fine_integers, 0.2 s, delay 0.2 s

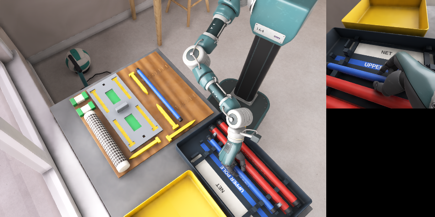R 634 215 27, 3 63 -78, 93 -30 -20, 8, tips 16 30 125, 15 62 126, 7 45 63, -10 42 56, -22 42 51. Base. Camera 1013 168 1005, -38 -32 -87, -60 80 -3
63353,21505,2722,-21120,-14234,-5434,843,1567,2982,12455,1539,6155,12624,676,4496,6303,-1017,4230,5630,-2178,4198,5122,0,0,0

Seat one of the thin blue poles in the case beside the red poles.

63063,20021,6853,-21126,-14233,-5425,1440,1564,2650,12453,1545,6762,12618,676,4294,6701,-1017,4080,6030,-2178,4048,5322,-2,-10,0
